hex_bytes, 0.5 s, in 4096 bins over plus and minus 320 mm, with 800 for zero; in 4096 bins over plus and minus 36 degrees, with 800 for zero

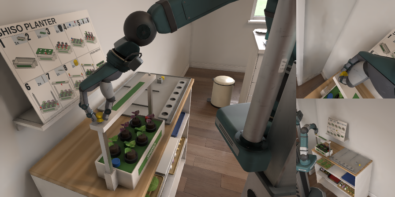R -136 287 410, -1 98 -17, -100 -1 0, 12, tips 15 32 124, 20 59 125, 4 60 125. Base. Camera 1438, -2 51 86, 100 4 0

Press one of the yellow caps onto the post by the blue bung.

80B8107C9800800800FFF800800800800800800800800800800800800
